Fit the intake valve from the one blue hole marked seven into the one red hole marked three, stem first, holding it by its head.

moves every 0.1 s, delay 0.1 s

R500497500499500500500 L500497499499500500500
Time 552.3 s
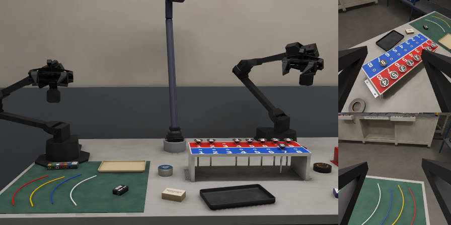C511 R401534529517525405402499483066 L614529559440545434424495565066

L498501496500499499500
L495508492501498497500
L491522483504496494500
L487536474507495492500
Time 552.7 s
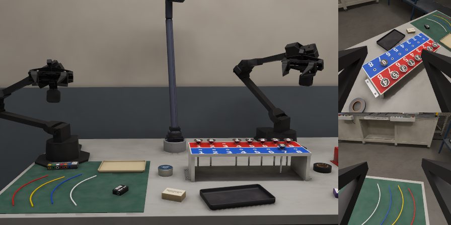C511 R401533529516525404401499483066 L614531558442547434423495564066

L485545468509494491500
L483549465509494490500
L484550465510493489500
L483550465509494488500
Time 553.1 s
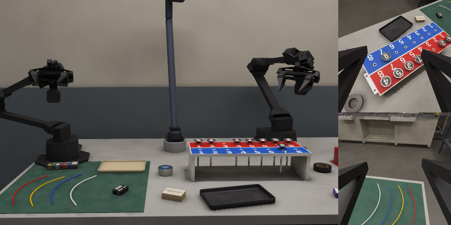C511 R401533529517525405402499483066 L609545548451559436419495558066

L483548465509494488500
L483545463508494489500
L483540465507495490500
L485535470506496491500
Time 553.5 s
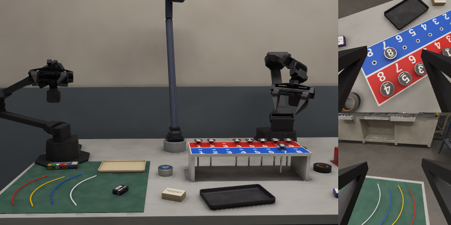C511 R401533529517525405402499483066 L603561538463572441414497551066

L488526475504497492500
L491517480502498494500
L493509486500499496500
L496501490
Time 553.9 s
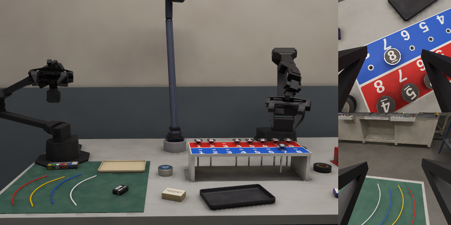C511 R401533529517525405402499483066 L599572531471579446412500547066

hold
hold
L498494495498500500493
L498502495499500500500
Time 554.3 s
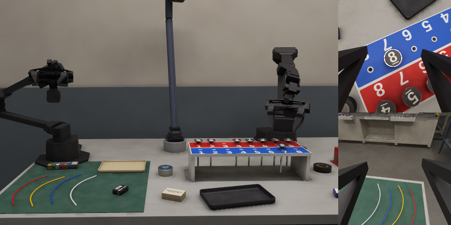C511 R401533529517525405402499483066 L599574530473580446412502547066

L498512496500500500500
L499522496500501500500
L499530498501501500500
L499529498
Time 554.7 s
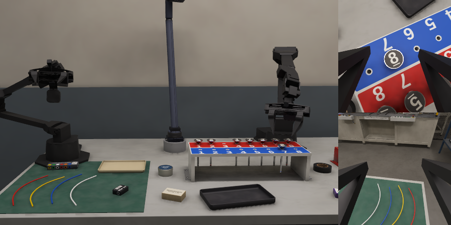C511 R401533529517525405402499483066 L599578530473580447412502548059

L500524497
L500515498
hold
hold
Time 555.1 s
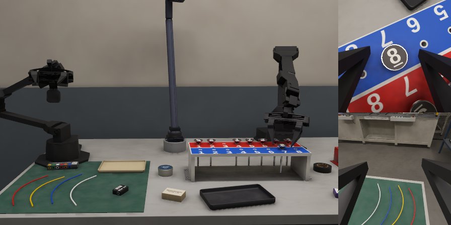C511 R401533529517525405402499483066 L599586529473581448412502548059

hold
L501499499499500500460
L501499499499500500460
L501499498499500500460
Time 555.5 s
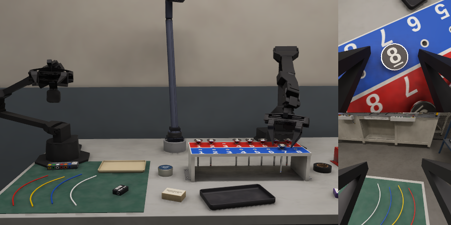C511 R401533529517525405402499483066 L599586529473581448412502548054

L501498498500499501460
L500498498500499501460
hold
hold
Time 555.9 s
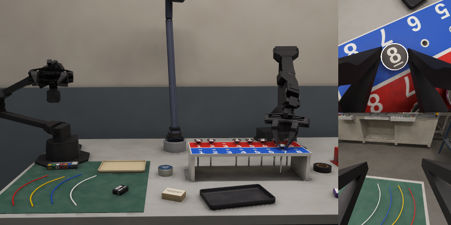C511 R401533529517525405402499483066 L599586529472581448412501548031

hold
L500486497498499500500
L501473495497499501500
L501457495
L500444495
L500438497
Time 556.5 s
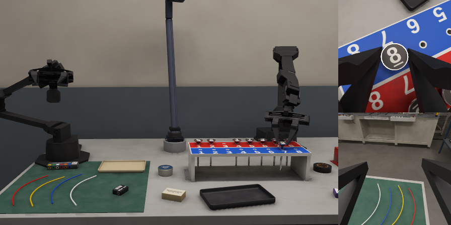C511 R401533529517525405402499483066 L599583529473581448412501548031

L500437499496500500500
L498434500496503500500
L493434502496506500500
L477445507497511501500
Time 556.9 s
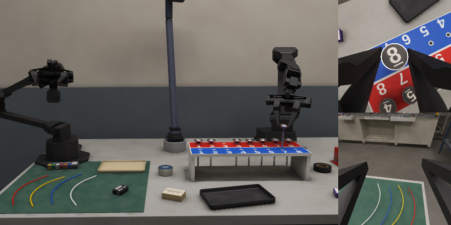C511 R401533529517525405402499483066 L599567529473581448412502548031

L460458513497515501500
L445474517497518501500
L437485519497520501500
L435491519498520500500
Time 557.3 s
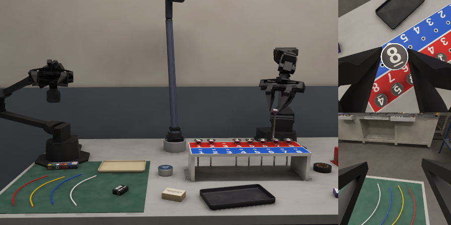C511 R401533529517525405402499483066 L590555533466581452420502560031

L434493519498520500500
L435492518497520501500
L437491518497520502500
L444493515497516502500
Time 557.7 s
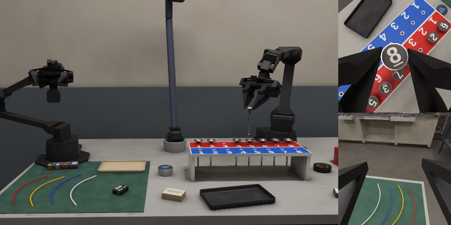C511 R401533529517525405402499483066 L569555540457581461435502576031

L452497513498512502500
L465506510
L479514507499503501500
L489515504
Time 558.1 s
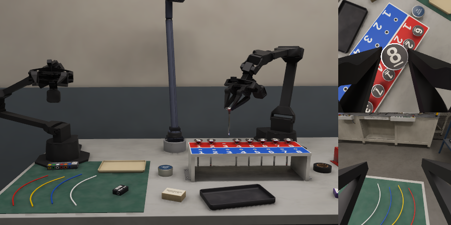C511 R401533529517525405402499483066 L554557545451581468448502585031

L496516502500501500500
hold
hold
hold
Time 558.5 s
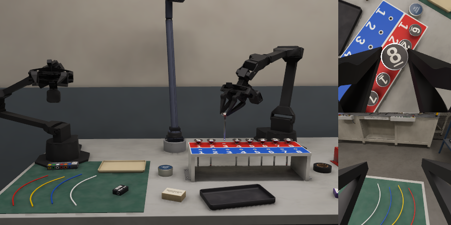C511 R401533529517525405402499483066 L551562546451581468449503586031

hold
L499500499500499501500
L499502499501498501500
L499503499502497501500
L499503499
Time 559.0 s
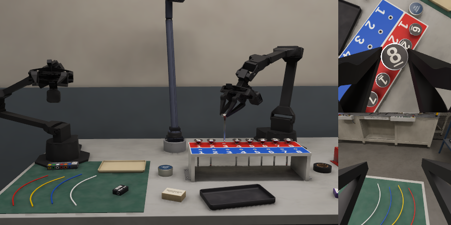C511 R401534529517525405402499483066 L551563546451581469449502586031

hold
hold
L499498499500499501500
L499498499
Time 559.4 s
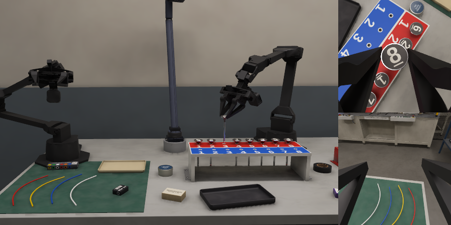C511 R401534529517525405402499483066 L551564546451582469447501585031

hold
L499498499
L499502499501500500500
L499505498501500499500
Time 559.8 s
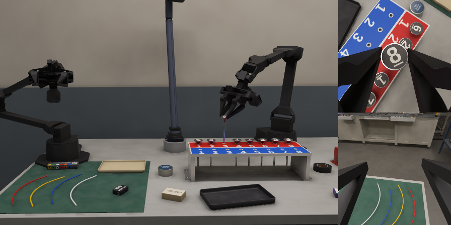C511 R401534529517525405402499483066 L551564546452582469447500585031

L499505498
hold
L499499499
hold
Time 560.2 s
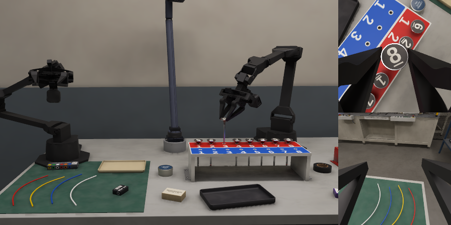C511 R401534529517525405402499483066 L551566546453583470447500585031

hold
L501500501497500501500
L502505502495500502500
L502517502495501502500
L501525502
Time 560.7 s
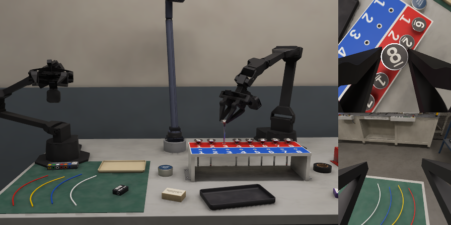C511 R401534529517525405402499483066 L551569547453583469447501585031

L500531501
L500534500
L500532499
L500527499
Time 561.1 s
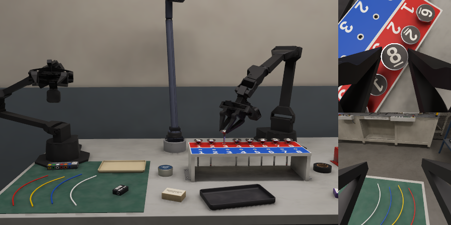C511 R401534529517525405402499483066 L551579547451581468448503585031

L501520499
L501514499
hold
hold
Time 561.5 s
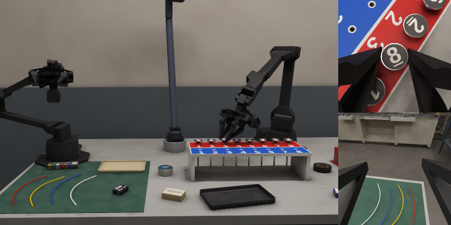C511 R401534529517525405402499483066 L551586547451581468448503585031

hold
hold
L502501498500500500517
hold
hold
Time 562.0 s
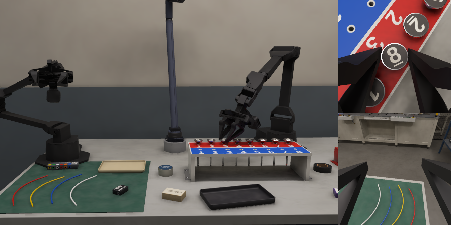C511 R401534529517525405402499483066 L551586547451581468448503585036

hold
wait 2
L501495500
L502489501
L505477503499499501518
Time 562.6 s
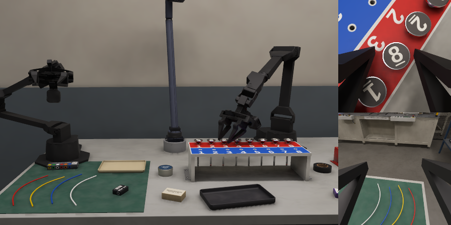C511 R401534529517525405402499483066 L551586547451581468448503585048

L507460505
L510447507
L515441509
L518443510
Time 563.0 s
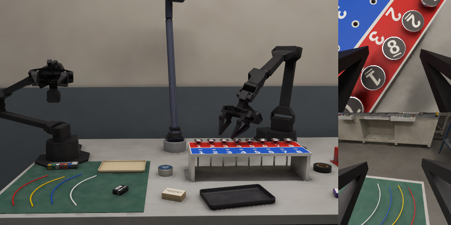C511 R401534529517525405402499483066 L554581550452582469447502585065

L519448509498500502500
L516456508
L512464506
L508472503
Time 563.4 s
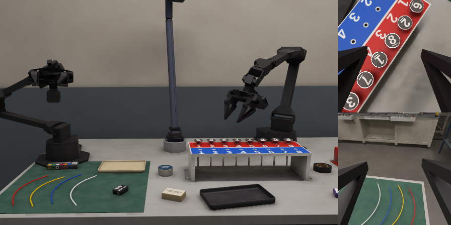C511 R401534529517525405402499483066 L560567554452582469448502585066

hold
hold
hold
hold
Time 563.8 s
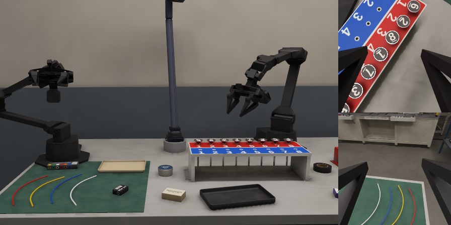C511 R401534529517525405402499483066 L562563555453583469448502585066

hold
hold
hold
hold
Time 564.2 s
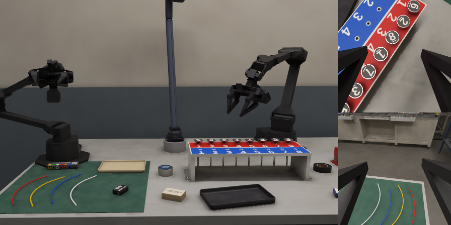C511 R401534529517525405402499483066 L562563555453583469448502585066

hold
hold
hold
hold
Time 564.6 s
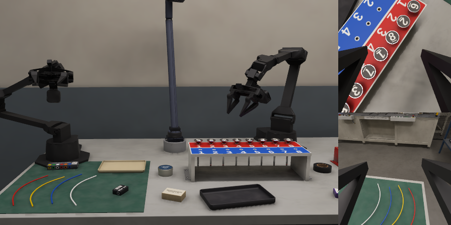C511 R401534529517525405402499483066 L562563555453583469448502585066

done
